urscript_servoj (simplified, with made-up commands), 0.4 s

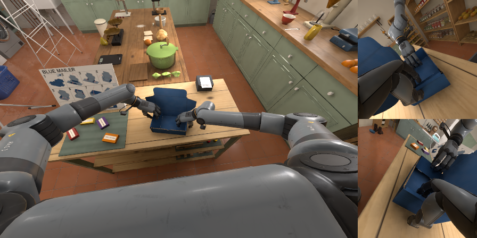R joints 35 53 -72 102 66 -30 -19, 477 -99 798, 1 1 -100, 35 94 2, 54, tips 17 12 124, 27 84 125, 6 82 124, -16 81 121. L joints 53 44 -70 75 119 -56 -82, 538 94 850, -3 -13 -99, 19 97 -14, 18, tips 17 -30 122, 25 -66 124, 6 -64 122, -15 -68 121. Torso joints 754. Head -8 59. Camera 112 -10 1494, 52 -7 -85, -14 -99 0
right: servoj([0.6081, 0.9277, -1.2592, 1.7739, 1.1434, -0.5201, -0.3329])
right: rq_move(112)
right: set_thumb([0.017, 0.012, 0.124])
right: set_index([0.027, 0.084, 0.125])
right: set_middle([0.006, 0.082, 0.124])
right: set_ring([-0.016, 0.081, 0.121])
left: servoj([0.9229, 0.7689, -1.2217, 1.3101, 2.0718, -0.9720, -1.4359])
left: rq_move(206)
left: set_thumb([0.017, -0.030, 0.122])
left: set_index([0.025, -0.066, 0.124])
left: set_middle([0.006, -0.064, 0.122])
left: set_ring([-0.015, -0.068, 0.121])
set_torso([0.754])
set_head([-0.1400, 1.0268])

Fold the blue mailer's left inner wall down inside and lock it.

right: servoj([0.6125, 0.9119, -1.2689, 1.7504, 1.1410, -0.5349, -0.3305])
right: rq_move(105)
right: set_thumb([0.017, 0.013, 0.124])
right: set_index([0.027, 0.087, 0.125])
right: set_middle([0.006, 0.084, 0.126])
right: set_ring([-0.016, 0.082, 0.121])
left: servoj([0.9608, 0.7303, -1.3013, 1.3155, 1.9668, -0.9206, -1.3325])
left: rq_move(255)
left: set_thumb([0.018, -0.037, 0.121])
left: set_index([0.025, -0.060, 0.123])
left: set_middle([0.006, -0.064, 0.123])
left: set_ring([-0.013, -0.061, 0.121])
